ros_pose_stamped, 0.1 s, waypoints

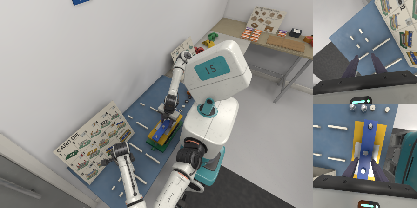R 283 1 998, 8 -7 -99, -100 5 -8, 52. L 312 385 1001, 0 0 -100, 87 -50 0, 50. Base. Camera 39 569 1896, 33 -57 -75, -86 -51 2
right_pose: {position: {x: 0.2831, y: 0.0008, z: 0.9984}, orientation: {x: -0.689, y: 0.723, z: -0.050, w: 0.004}}
right_gripper: {position: 0.0521}
left_pose: {position: {x: 0.3117, y: 0.3850, z: 1.0011}, orientation: {x: -0.866, y: -0.500, z: -0.002, w: 0.001}}
left_gripper: {position: 0.0503}
base: {forward: 0.0000, left: 0.0000, turn_left: 0.000}

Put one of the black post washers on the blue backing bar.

right_pose: {position: {x: 0.2829, y: 0.0006, z: 1.0153}, orientation: {x: -0.689, y: 0.723, z: -0.053, w: 0.006}}
left_pose: {position: {x: 0.3119, y: 0.3848, z: 1.0017}, orientation: {x: -0.866, y: -0.500, z: -0.002, w: 0.001}}
base: {forward: 0.0002, left: 0.0000, turn_left: 0.000}
